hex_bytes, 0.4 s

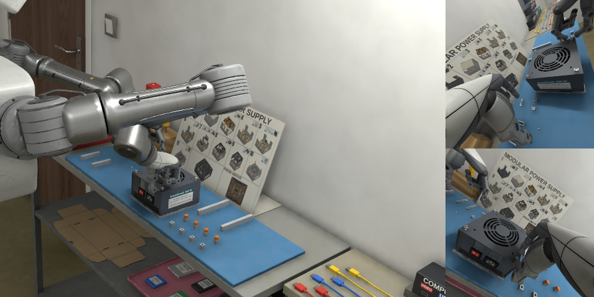R -97 816 1531, 6 99 14, 75 -14 65, 6, tips 17 35 122, 18 67 124, 7 48 74, -11 44 69. L -172 814 1785, 0 100 0, -99 0 15, 54, tips 11 -3 134, 16 -99 135, 7 -47 80, -11 -44 71. Base. Camera 922, 4 41 91, 100 -9 0

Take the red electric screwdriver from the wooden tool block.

80E82B6AD800800800F028008008008008008008007FF8208008008008008008008008008007BC800800800800800800800800800800800800800800800
